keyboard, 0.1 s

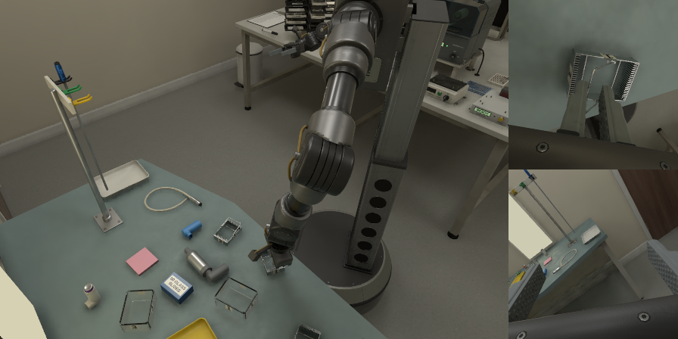R 100 725 1664, -86 7 -50, -45 36 82, 110. L 47 947 660, -8 96 26, -29 -28 92, 14. Base. Camera 1726, -1 66 75, 100 2 0

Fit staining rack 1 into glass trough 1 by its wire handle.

L> a2 r3 w5 k2 l1
